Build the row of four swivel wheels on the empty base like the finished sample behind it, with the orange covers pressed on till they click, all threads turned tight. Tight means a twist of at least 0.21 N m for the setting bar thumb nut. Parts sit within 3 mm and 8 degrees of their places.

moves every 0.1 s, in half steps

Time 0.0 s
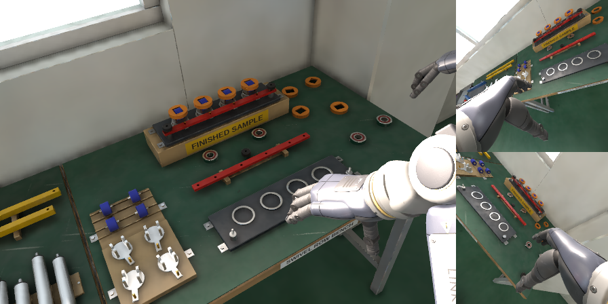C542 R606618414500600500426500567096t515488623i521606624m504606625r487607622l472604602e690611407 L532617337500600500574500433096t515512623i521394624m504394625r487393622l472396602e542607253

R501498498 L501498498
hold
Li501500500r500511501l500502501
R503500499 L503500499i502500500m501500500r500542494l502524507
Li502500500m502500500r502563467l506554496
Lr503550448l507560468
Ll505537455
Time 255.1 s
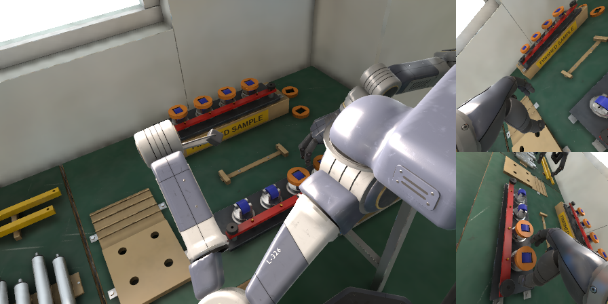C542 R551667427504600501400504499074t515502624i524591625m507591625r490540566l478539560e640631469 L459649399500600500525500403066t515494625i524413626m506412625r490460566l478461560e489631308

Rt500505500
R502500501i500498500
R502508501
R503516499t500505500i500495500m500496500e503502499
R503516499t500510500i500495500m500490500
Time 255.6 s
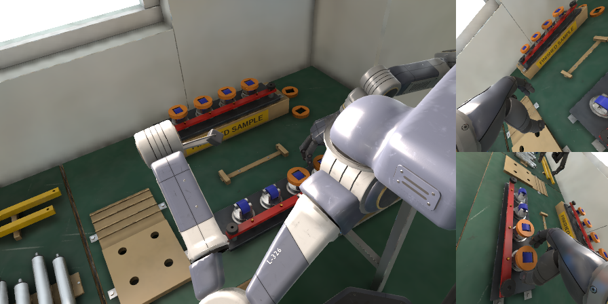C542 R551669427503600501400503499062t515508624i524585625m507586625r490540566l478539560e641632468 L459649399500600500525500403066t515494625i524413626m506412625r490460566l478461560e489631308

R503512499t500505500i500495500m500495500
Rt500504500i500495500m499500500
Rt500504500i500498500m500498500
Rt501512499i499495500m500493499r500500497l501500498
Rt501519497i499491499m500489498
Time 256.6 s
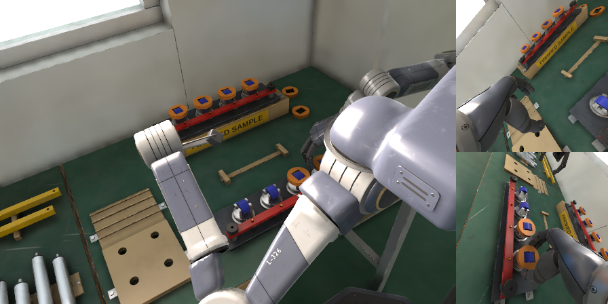C542 R551670427503600501400503499051t515514624i524581625m506580625r490540560l479539555e641632468 L459649399500600500525500403066t515494625i524413626m506412625r490460566l478461560e489631308

hold
Rt502521497r500501497l500501498
hold
Rt501516498i499492499m500492498
Rt500505500i500497500m500497500r500500501l500499501
R502500501t500499500i500501500m500501500
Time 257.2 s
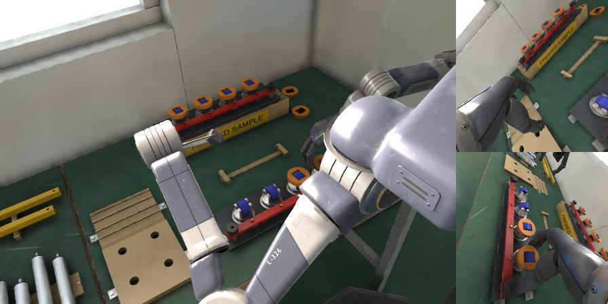C542 R551670427503600501400503499052t515513625i524581625m506581626r490541558l479540553e641632468 L459649399500600500525500403066t515494625i524413626m506412625r490460566l478461560e489631308

Rt500498500i500502500m500502500r500499501
R503496499500502500500t500497500i500503500m500503500
R506472502500508500500t500496500i500504500m500504500
R507450515500516500500t500496500i500504500m500504500r500500502l501500502
R518452558500532500500t500495500i500504500m500504500l501499502
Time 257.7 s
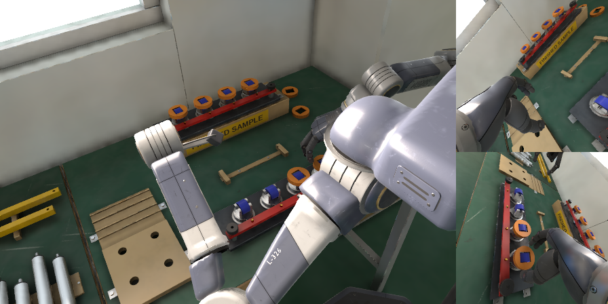C542 R551664429503600501400503505062t515509625i524586625m506586626r490540559l478539554e640630469 L459649399500600500525500403066t515494625i524413626m506412625r490460566l478461560e489631308

R532468602499546502500r500501504l501499503e559484497
R539484628499552502500r500500504l500500502e573490489
R535494638501552503500r500500504l500500502e559496486
R520500638502552501500l500500502e531498492
R500500639502554501500r499500502e501496503
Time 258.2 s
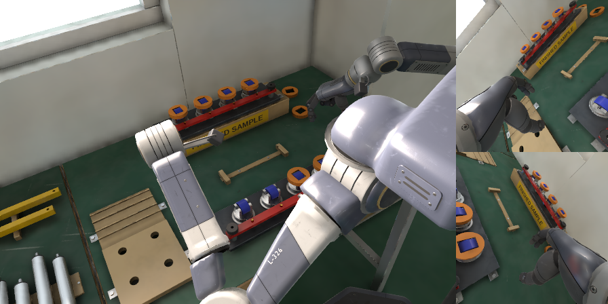C542 R558660463502600499414502550068t515505625i524588625m506588626r491540565l479539558e655628467 L459649399500600500525500403066t515494625i524413626m506412625r490460566l478461560e489631308

R482500637502554501500e472490513
R468500633504552501500r500500501l500501501e450486519
R460506628504552501500e435488520
R459518613504548501500e430492514
R471538575504528501500e451502505 L503498499
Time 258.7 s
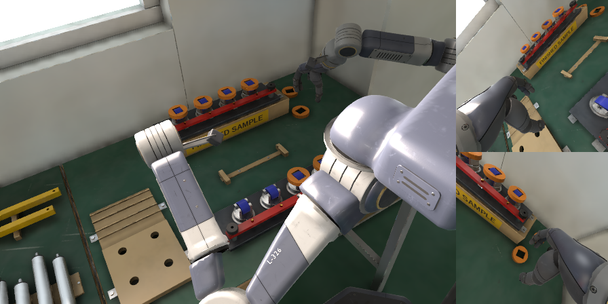C542 R550662498501600499448501585068t515505625i524588625m506588626r490540566l479539560e642625471 L459649399500600500525500403066t515494625i524413626m506412625r490460566l478461560e489631308

R486550535
R496536509
R500514500502500501500
hold
hold
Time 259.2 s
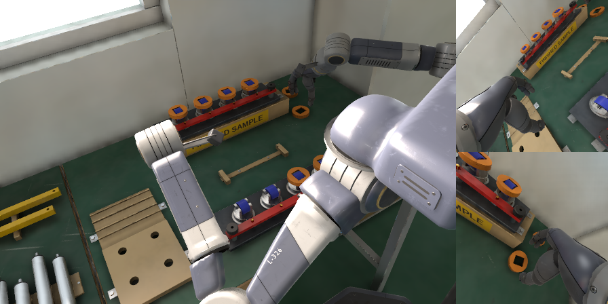C542 R548670503500600501451500587068t515505625i524588625m506588626r490540566l479539560e639628470 L459649399500600500525500403066t515494625i524413626m506412625r490460566l478461560e489631308

R501500498
hold
hold
hold
R501518498499500502500
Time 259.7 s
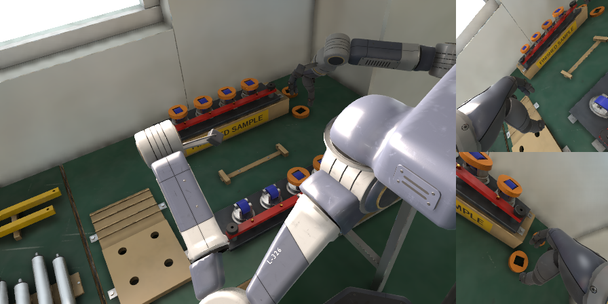C542 R548670503500600501451499587068t515505625i524588625m506588626r490540566l479539560e639628470 L459649399500600500525500403066t515494625i524413626m506412625r490460566l478461560e489631308

R501538496
R501550496
R503552499
R501542498
R503526499
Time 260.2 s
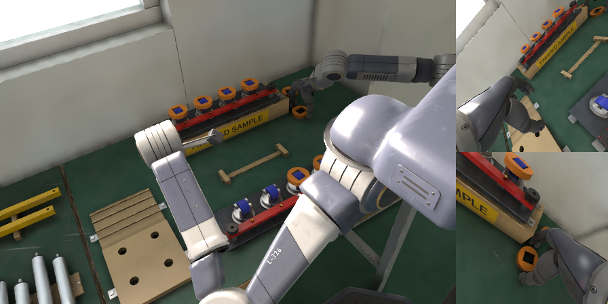C542 R547682503500600500451500587068t515505625i524588625m506588626r490540566l479539560e639634467 L459649399500600500525500403066t515494625i524413626m506412625r490460566l478461560e489631308

R503510499e499498502
R503502499
hold
R503498499498500499500
hold
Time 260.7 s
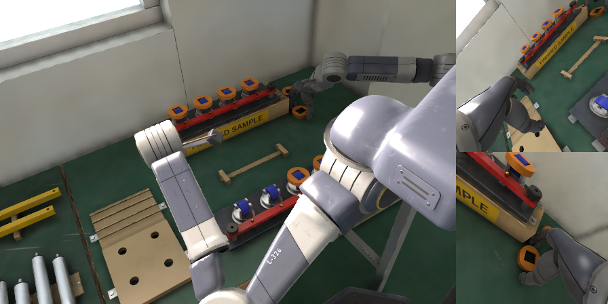C542 R547683503500600500451500587068t515505625i524588625m506588626r490540566l479539560e639634467 L459649399500600500525500403066t515494625i524413626m506412625r490460566l478461560e489631308

Rm500501499
Rt500503500i500496500m500496500
Rt500511500i500488500m500488500
hold
Rt500508500i500495500m500495500
Rt500502500i499499500
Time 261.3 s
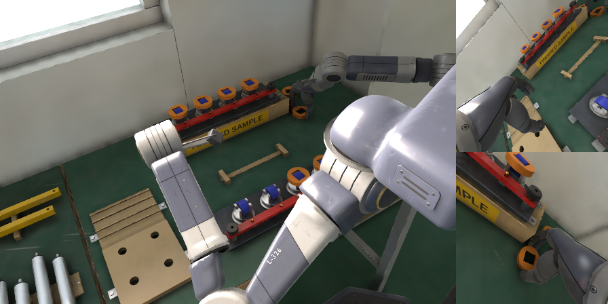C542 R547683503500600500451500587053t515511625i524579626m506580626r490540566l479539560e639634467 L459649399500600500525500403066t515494625i524413626m506412625r490460566l478461560e489631308

Rt501511499i499496500m500495499r500500498l500500498
Rt501518498i499492499m500491498r500500497
R502496501t501520497i499490498m500490497r500500497l501500497
R502490501t501521496i499488498m500488497r500500497
R503468499r500500497l501501498
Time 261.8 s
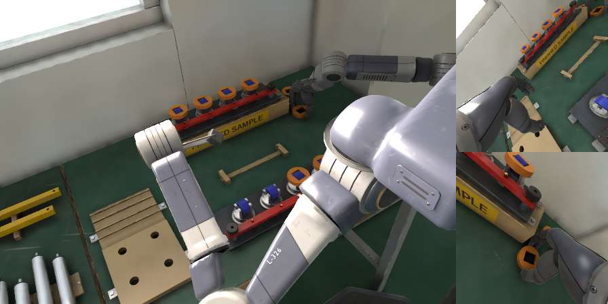C542 R547682503500600500451500587051t515512625i524579625m506579625r490540563l479539557e639633468 L459649399500600500525500403066t515494625i524413626m506412625r490460566l478461560e489631308

R503442497r500500497l500500498
R501414496500488500500r500500497l500500498
R499396487500476500500e509450521
R491400451500466500500r500501497l500501498e505450519
R480418413499460502500e501464513
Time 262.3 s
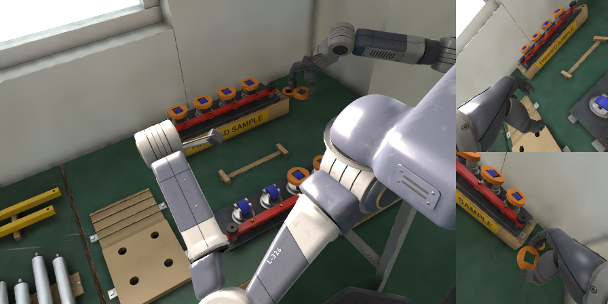C542 R546660498500600500438500578051t515512624i524579625m507579625r491540559l479540554e641624472 L459649399500600500525500403066t515494625i524413626m506412625r490460566l478461560e489631308

R473452385500456500500
R468480370500456500500r499501499l500501498
R464496364498456499500
R460498365498456499500e456498503
R455498367499456502500r500501499e446496501
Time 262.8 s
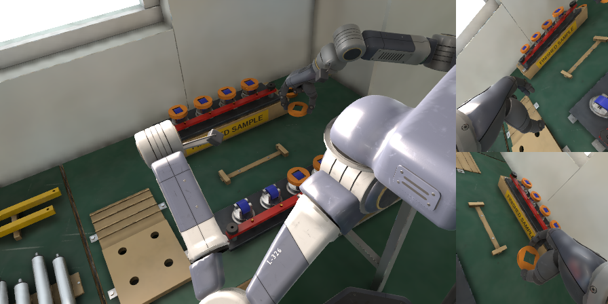C542 R537654464500600500411500546051t515512624i524579625m507579625r490541557l478542551e634622473 L459649399500600500525500403066t515494625i524413626m506412625r490460566l478461560e489631308

R451498370499456502500e432494498
R443498373498456499500
R436498377498456499500
R430496381499456502500e403490478
R426496386499458502500e402484471
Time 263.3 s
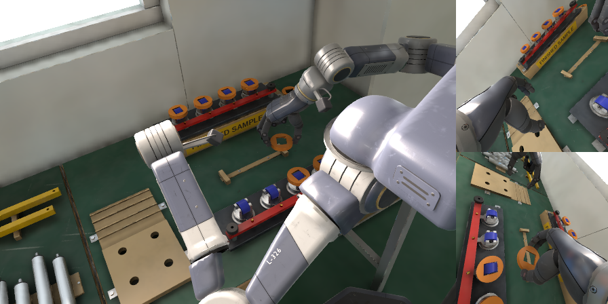C542 R520653429501600500400501506051t515512624i524579625m507579625r490542556l478542551e611620469 L459649399500600500525500403066t515494625i524413626m506412625r490460566l478461560e489631308

R421498386499458502500e398486459
R418498389499456502500e400488449
R420506396499456502500e405492440
R427516406499462502500e417498436
R452534436499478502500e450510453
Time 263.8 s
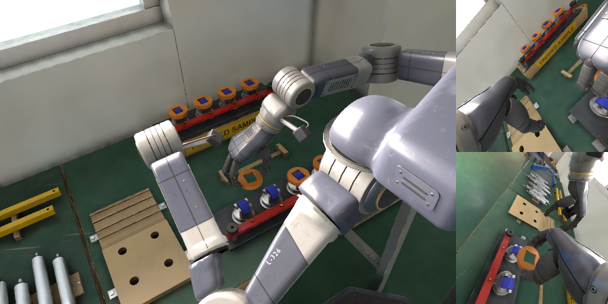C542 R498655400501600500406501466051t515512624i524579625m507579625r490542556l478542551e585617455 L459649399500600500525500403066t515494625i524413626m506412625r490460566l478461560e489631308

R478548472
R496540494499500502500
R502522501
R504510501
hold
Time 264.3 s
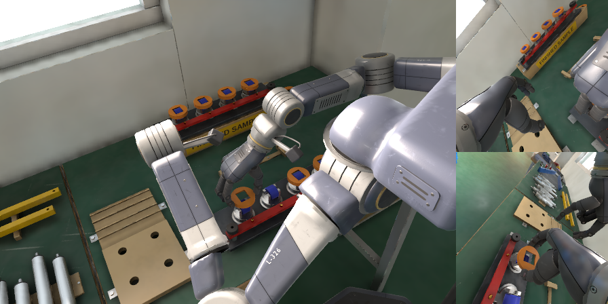C542 R495663396500600500407500463051t515512624i524579625m507579625r490542556l478542551e583621451 L459649399500600500525500403066t515494625i524413626m506412625r490460566l478461560e489631309

R503500499
R502500501
hold
hold
hold
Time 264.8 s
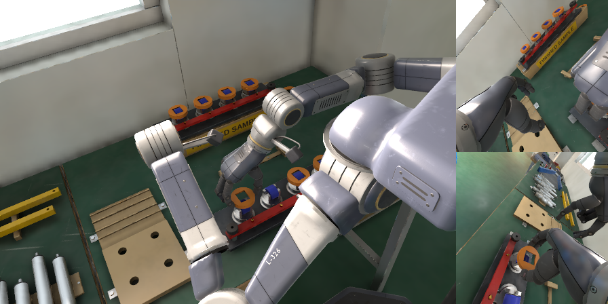C542 R495664396500600500407500464051t515512624i524579625m507579625r490542556l478542551e583621451 L459649399500600500525500403066t515494625i524413626m506412625r490460566l478461560e489631308

R503502499
R503504499
hold
hold
hold
R503504499500498500500
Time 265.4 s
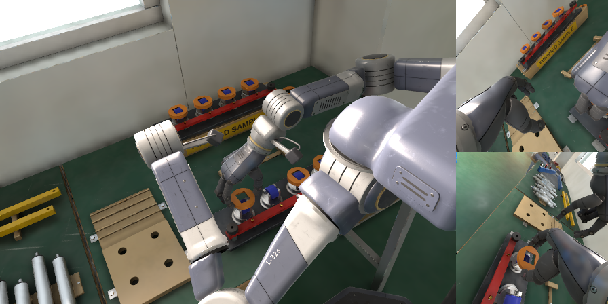C542 R495665396500600500407500463051t515512624i524579625m507579625r490542556l478542551e583622451 L459649399500600500525500403066t515494625i524413626m506412625r490460566l478461560e489631308

R501512498500496500500
R501518498500496500500
R503520499t500521497r500501500
R503516499
R503512499
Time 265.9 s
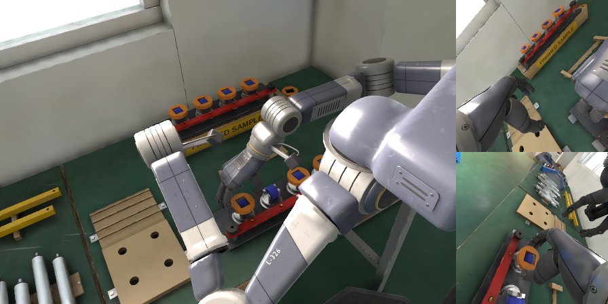C542 R495669396501600499408500461051t515512624i524578625m507579625r490543556l478542551e583624450 L459649399500600500525500403066t515494625i524413626m506412625r490460566l478461560e489631308

hold
R503502499
hold
R504500500
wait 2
Rt502516498i499492499m499491498
Rt500505500i500497500m500497500
Rt500499500i500501500m500501500
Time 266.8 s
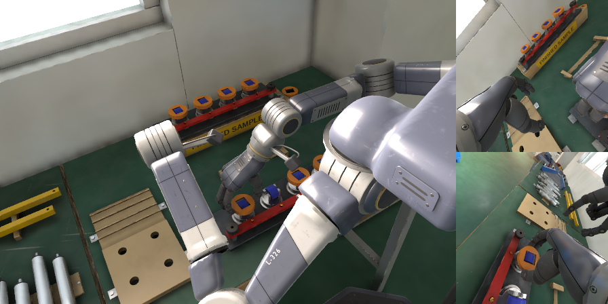C542 R495670396500600499408500461053t514511624i524579625m506580626r490543556l478542551e583625450 L459649399500600500525500403066t515494625i524413626m506412625r490460566l478461560e489631308

R503496499t500498500i500502500m501502500
R503486499t500497500i500503500m500503500
R503474499t501505500i499498500m500498500r500497510l501497509
R504478500t502513499i499494500m500493499r500498508l501498507
R504490501t502521498i499490499m500490498r500499503l500500503
